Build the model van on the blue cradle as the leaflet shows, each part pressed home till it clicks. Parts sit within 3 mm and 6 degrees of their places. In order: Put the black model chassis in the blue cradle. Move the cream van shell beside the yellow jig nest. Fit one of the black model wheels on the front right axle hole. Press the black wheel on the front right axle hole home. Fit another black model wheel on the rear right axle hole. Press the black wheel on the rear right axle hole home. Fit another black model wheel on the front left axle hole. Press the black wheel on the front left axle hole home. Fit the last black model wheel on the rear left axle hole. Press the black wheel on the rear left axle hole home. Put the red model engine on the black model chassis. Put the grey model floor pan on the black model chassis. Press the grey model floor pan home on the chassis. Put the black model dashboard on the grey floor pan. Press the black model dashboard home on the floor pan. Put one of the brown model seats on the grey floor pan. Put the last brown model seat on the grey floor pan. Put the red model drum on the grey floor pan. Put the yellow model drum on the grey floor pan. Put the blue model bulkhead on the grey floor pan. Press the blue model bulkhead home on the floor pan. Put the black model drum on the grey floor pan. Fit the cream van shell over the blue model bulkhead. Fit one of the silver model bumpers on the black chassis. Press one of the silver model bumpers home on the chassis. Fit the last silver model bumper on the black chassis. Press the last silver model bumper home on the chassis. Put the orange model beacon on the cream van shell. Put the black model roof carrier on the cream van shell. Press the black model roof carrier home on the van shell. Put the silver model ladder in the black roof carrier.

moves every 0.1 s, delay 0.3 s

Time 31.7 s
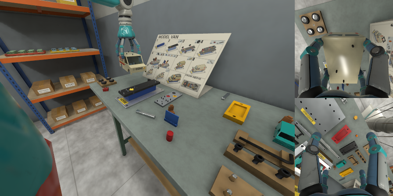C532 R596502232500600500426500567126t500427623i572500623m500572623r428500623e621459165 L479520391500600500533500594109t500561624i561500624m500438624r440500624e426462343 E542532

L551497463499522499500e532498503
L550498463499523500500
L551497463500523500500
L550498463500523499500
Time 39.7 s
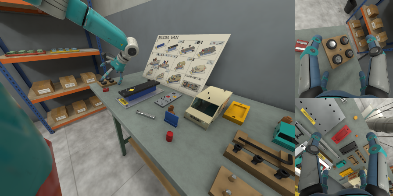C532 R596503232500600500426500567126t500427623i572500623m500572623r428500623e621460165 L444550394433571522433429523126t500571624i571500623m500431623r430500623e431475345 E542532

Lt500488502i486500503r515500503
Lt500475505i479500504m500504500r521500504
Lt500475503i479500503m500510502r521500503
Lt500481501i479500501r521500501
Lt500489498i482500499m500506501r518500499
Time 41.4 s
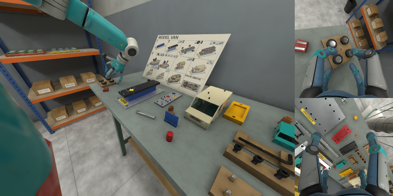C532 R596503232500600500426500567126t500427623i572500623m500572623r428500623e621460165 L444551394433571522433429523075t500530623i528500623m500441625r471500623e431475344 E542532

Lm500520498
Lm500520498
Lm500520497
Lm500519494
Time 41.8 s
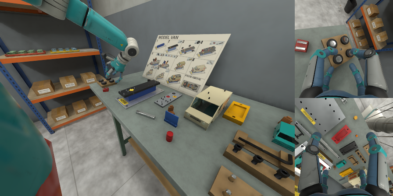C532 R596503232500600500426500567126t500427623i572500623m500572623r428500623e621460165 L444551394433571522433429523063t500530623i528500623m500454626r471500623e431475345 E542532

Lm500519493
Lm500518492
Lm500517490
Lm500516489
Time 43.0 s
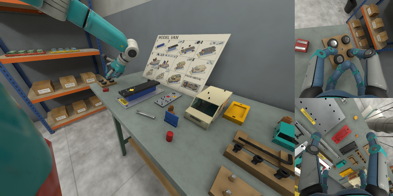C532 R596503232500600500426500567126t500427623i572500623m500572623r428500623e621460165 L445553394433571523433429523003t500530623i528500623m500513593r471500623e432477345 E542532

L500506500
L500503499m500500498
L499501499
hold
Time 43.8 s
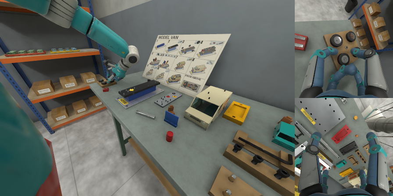C532 R596503232500600500426500567126t500427623i572500623m500572623r428500623e621460165 L444559394433571522433429523000t500530623i528500623m500517579r471500623e433480344 E542532

Li483500494r517500495
Li486500493r518500492
Li490500495r517500493
Li490500495
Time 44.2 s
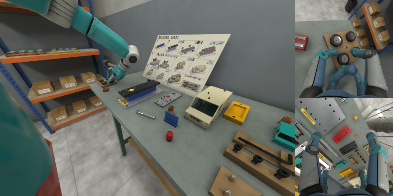C532 R596503232500600500426500567126t500427623i572500623m500572623r428500623e621460165 L445559394433571523433429523000t500530623i519500623m500517579r474500625e433480344 E542532

hold
hold
hold
L500487499
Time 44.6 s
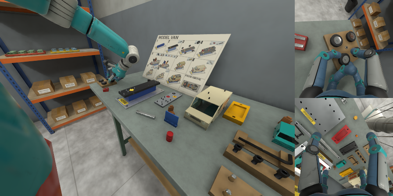C532 R596503232500600500426500567126t500427623i572500623m500572623r428500623e621460165 L445559394433571523433429523000t500530623i517500621m500517579r480500623e433480344 E542532

L502476496499500498500
L506475490494501493500
L511481484488503488500
L514486479484504483500
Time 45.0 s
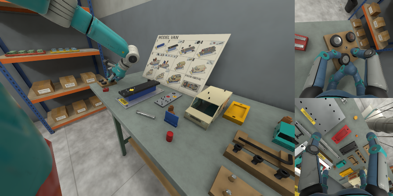C532 R596503232500600500426500567126t500427623i572500623m500572623r428500623e621460165 L445556393433571522433429523000t500530623i517500621m500517579r480500623e431477344 E542532

L515489477481505478500e478483494
L515492476479506475500
L515493476479507474500
L514494478480508472500
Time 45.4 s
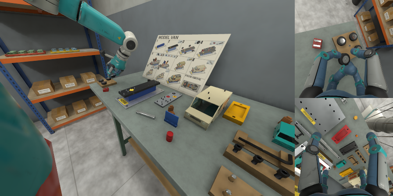C532 R596502232500600500426500567126t500427623i572500623m500572623r428500623e621460165 L450549386450586510422450538000t500530623i517500621m500517579r480500623e423469343 E542532

L514496478480508471500
L514497478481508471500
L514498477483507471500
L515499477484506470500
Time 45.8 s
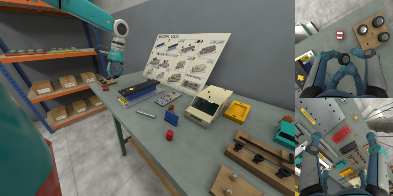C532 R596502232500600500426500567126t500427623i572500623m500572623r428500623e621459165 L458546375488598484417498556000t500530623i517500621m500517579r480500623e412466340 E542532

L515501477486506471500
L513508479488505474500
L511514483491504478500
L508515488494503485500
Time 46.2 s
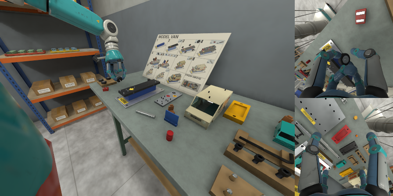C532 R596502232500600500426500567126t500427623i572500623m500572623r428500623e621459165 L465546364526588459433547558000t500530623i517500621m500517579r480500623e406470337 E542532

L505512493496501492500
L502507497
hold
hold
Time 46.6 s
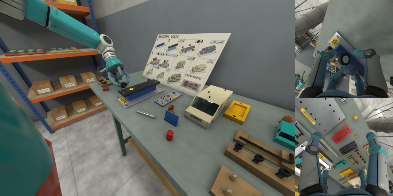C532 R596502232500600500426500567126t500427623i572500623m500572623r428500623e621459165 L470551358546572448453569554000t500530623i517500621m500517579r480500623e406478337 E542532

hold
L499498499500499500500
L500498498500497499500
L500498498499495499500
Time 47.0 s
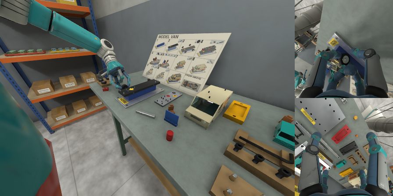C532 R596502232500600500426500567126t500427623i572500623m500572623r428500623e621459165 L471552357546571447453571553000t500530623i517500621m500517579r480500623e406479337 E542532

L500498497499495500500
L501498497
L502498497
L503498497
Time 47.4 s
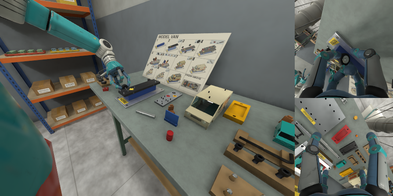C532 R596502232500600500426500567126t500427623i572500623m500572623r428500623e621459165 L471552357550570449451571550000t500530623i517500621m500517579r480500623e404478336 E542532

L503499496
L502499496
L502499496
L502499496
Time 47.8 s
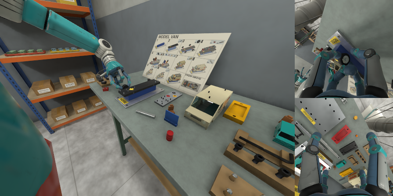C532 R596502232500600500426500567126t500427623i572500623m500572623r428500623e621459165 L472552356550570449450571549000t500530623i517500621m500517579r480500623e404477336 E542532

L502498496
hold
L501499499
hold
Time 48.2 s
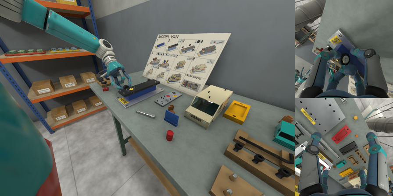C532 R596502232500600500426500567126t500427623i572500623m500572623r428500623e621459165 L473552354550570449450571549000t500530623i517500621m500517579r480500623e404477336 E542532

hold
Li506500500r495500500
Li508500498r491500498
Li508500498
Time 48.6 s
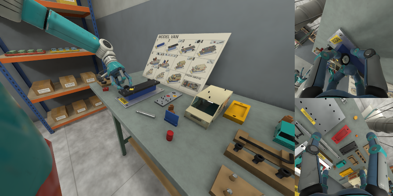C532 R596502232500600500426500567126t500427623i572500623m500572623r428500623e621459165 L473552354550570449450571549000t500530623i517500621m500517579r480500623e404477336 E542532

Li511500499r489500499
Li508500502r493500501
Li504500503r497500502
Li501500503
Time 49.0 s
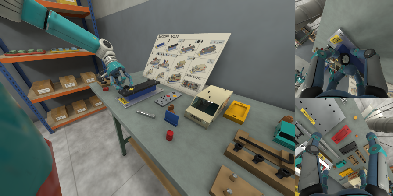C532 R596502232500600500426500567126t500427623i572500623m500572623r428500623e621459165 L473552354550570449450571549000t500530623i525500619m500517579r473500621e404477336 E542532

Li499500503r501500501
Li499500503
Li499500503
Li500500502
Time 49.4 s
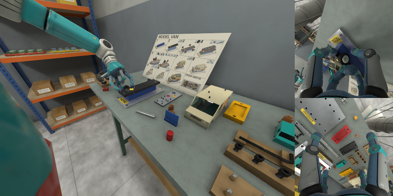C532 R596502232500600500426500567126t500427623i572500623m500572623r428500623e621459165 L473552354550570449450571550000t500530623i530500622m500517579r468500623e404477336 E542532

L501499498i502500501
L501499498i503500499
L498499501i505500497
L495499504i508500497
L493499504i503500498
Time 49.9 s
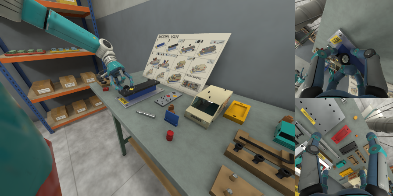C532 R596502232500600500426500567126t500427623i572500623m500572623r428500623e621459165 L473552354550570449450571550000t500530623i528500625m500517579r468500623e404477336 E542532

L491499501i499500500
L488498495i496500501
L487498490
L488498489i498500501
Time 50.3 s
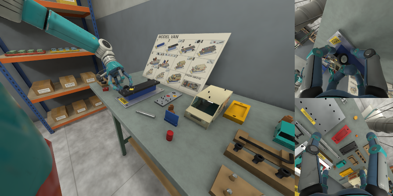C532 R596502232500600500426500567126t500427623i572500623m500572623r428500623e621459165 L471552356550570449450571549000t500530623i534500622m500517579r468500623e403477336 E542532

L492499490
L498499492
L503499493
L505498493
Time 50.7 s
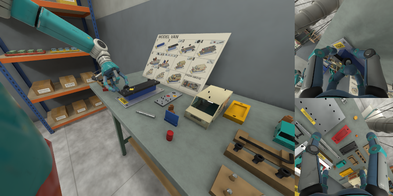C532 R596502232500600500426500567126t500427623i572500623m500572623r428500623e621459165 L466552352550570449450571550000t500530623i530500623m500517579r468500623e399474333 E542532

L507498490r501500501
L509498489r501500502
L510498487r502500503
Lr503500503
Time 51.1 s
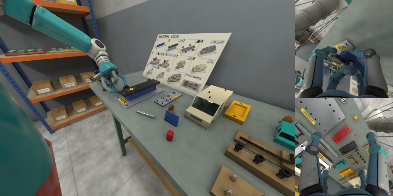C532 R596502232500600500426500567126t500427623i572500623m500572623r428500623e622459165 L466552350551571451449571549000t500530623i530500623m500517579r468500622e398473332 E542532

L508499489r503500503
L503499494r502500503
L498499499r500500502
L497500502r499500501
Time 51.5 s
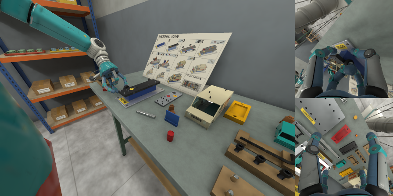C532 R596501232500600500426500567126t500427623i572500623m500572623r428500623e622459165 L467552350551571452448570549000t500530623i530500623m500517579r470500623e398473332 E542532

L496500503r498500499
Lr498500498
Lr499500498
L499499500r500500499
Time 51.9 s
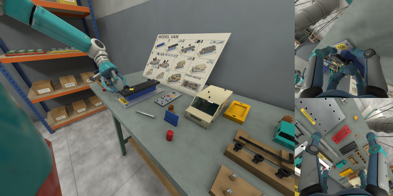C532 R596502232500600500426500567126t500427623i572500623m500572623r428500623e621459165 L465552351551570450450571549000t500530623i530500623m500517579r469500625e399474333 E542532

hold
L499497500
L498488502503500503500
L495479505508500507500
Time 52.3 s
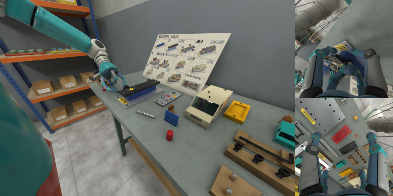C532 R596502232500600500426500567126t500427623i572500623m500572623r428500623e621459165 L465552352550570449450571549000t500530623i530500623m500517579r468500623e399474333 E542532

L489479511514500513500
L483484517518500518500
L480489521522500523500
L479493522524500525500
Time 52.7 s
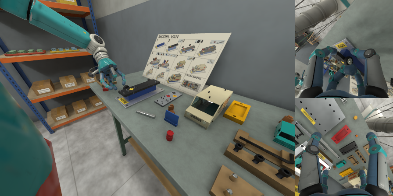C532 R596502232500600500426500567126t500427623i572500623m500572623r428500623e621459165 L463547354545577455445563555000t500530623i530500623m500517579r468500623e397467331 E542532

L480496522526500525500
L480498522526501526500
L480498522526500526500
L480500523526500526500
